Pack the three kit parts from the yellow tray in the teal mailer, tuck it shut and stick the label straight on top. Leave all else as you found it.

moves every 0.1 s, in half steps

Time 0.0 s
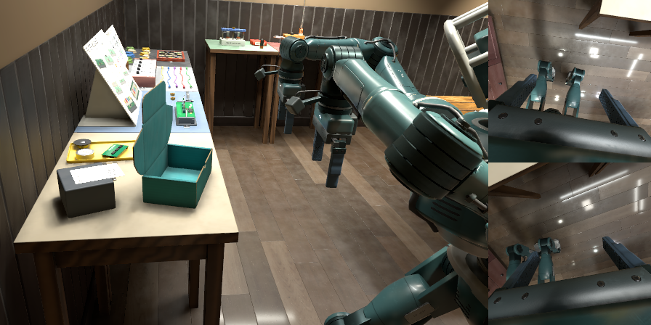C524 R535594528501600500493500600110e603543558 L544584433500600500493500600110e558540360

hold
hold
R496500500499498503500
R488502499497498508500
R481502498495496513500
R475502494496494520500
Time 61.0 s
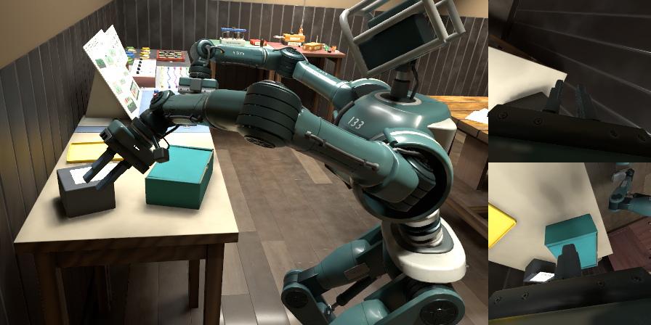C524 R468599534495588454599499487000e540559586 L428599429436566461443425466024e511543396

R494498549501500504500e514496512
R497498522e505494504
hold
hold
hold
L504502519
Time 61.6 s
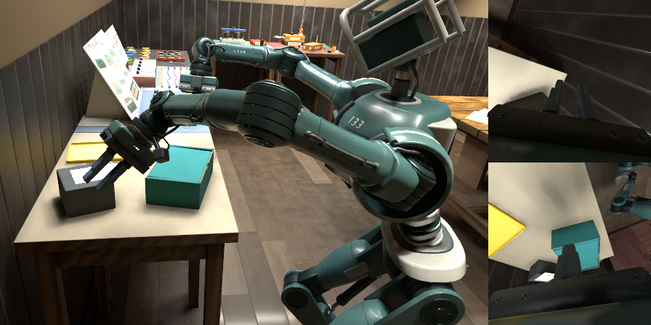C524 R468599539494589454599500487000e542559587 L428599429436566461443425466024e511543396

L509506543
L513510572
L517514591
L520518602
L519518605
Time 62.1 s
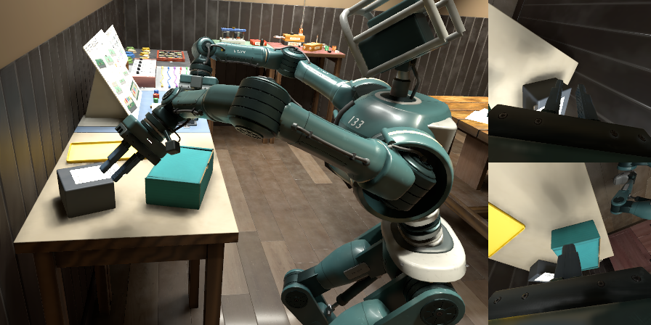C524 R468599539494589454599500487000e542559587 L431601448436566461443425466024e508545410

L517520604502500499500
L514522604
L511524603
L509526600
L505522581
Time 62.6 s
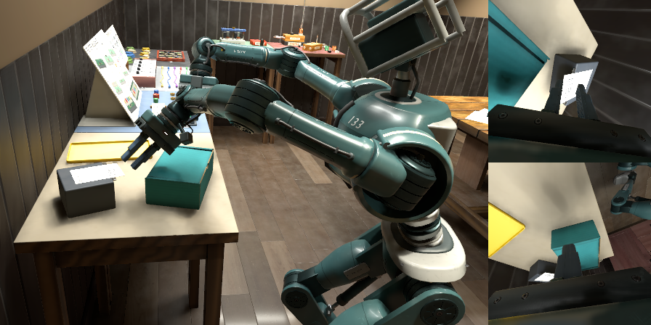C524 R468599539494589454599500487000e542559587 L434607474436567461443426466024e506552433

L500518554
L499510526
hold
hold
L499500498
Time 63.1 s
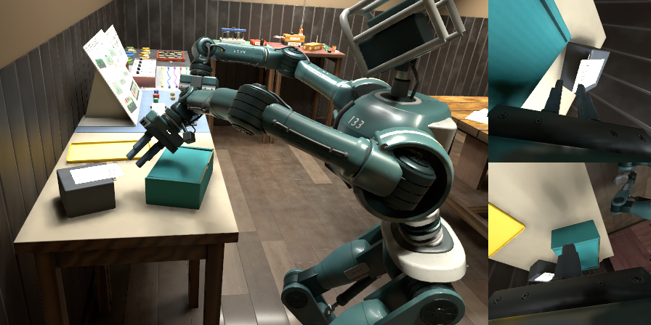C524 R468599539494589454599500487000e542559587 L434609482436567462443425466024e507556440

L497500500
L491506494
L485510486
L473514477502500499500
L467514475
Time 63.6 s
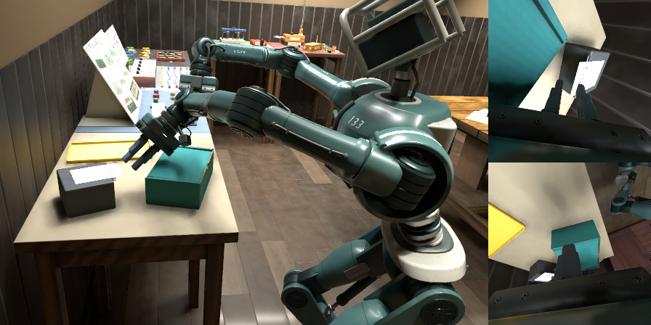C524 R468599539494589454599500487000e542559587 L431611479436567462443426466024e506557439

L465512476
L469506481
L477502485
L486500491
L491490494
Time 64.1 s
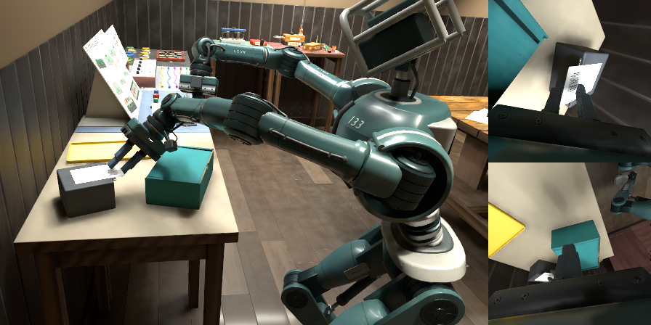C524 R468599539494589454599500487000e542559587 L424613474437567462442426465024e505560438

L493480498
L493478498
L492484496
L495492496
hold
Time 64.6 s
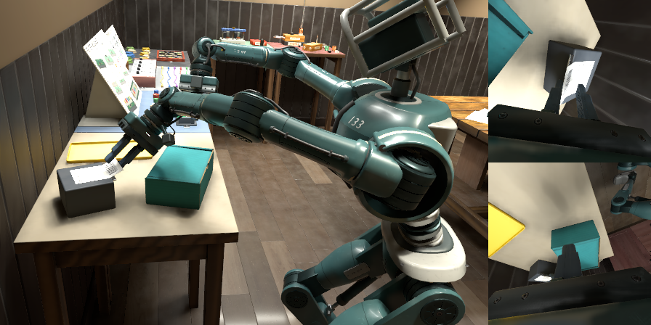C524 R468598539494589454599500487000e542559587 L423609474437567462442426465024e505559438

hold
L497500500500500500476
hold
hold
hold
